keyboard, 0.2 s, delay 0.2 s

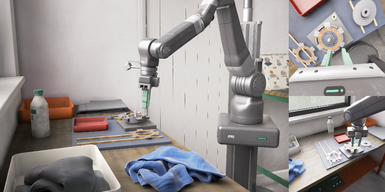R 2 218 1122, -9 99 4, 24 -2 97, 30. Camera 312, 0 16 99, 100 1 0

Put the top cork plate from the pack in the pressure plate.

> d3 f1 s5 l1
